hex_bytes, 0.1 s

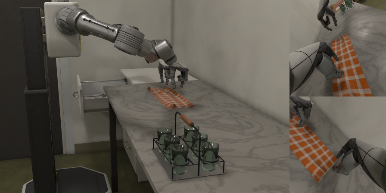R 177 396 1669, 0 100 0, 85 0 53, 17, tips 15 27 134, 16 74 136, 7 47 80, -11 43 71. L 119 429 1916, 0 100 0, -47 0 88, 25, tips 14 -22 134, 17 -79 135, 7 -47 80, -11 -44 71. Base. Camera 1319, 0 26 96, 100 0 0

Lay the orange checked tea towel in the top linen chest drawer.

800800800800800800D4C8008008008008008008008008008008008007DE77788880D7FA8B7C2B800800800800800800800800800800800800800800800
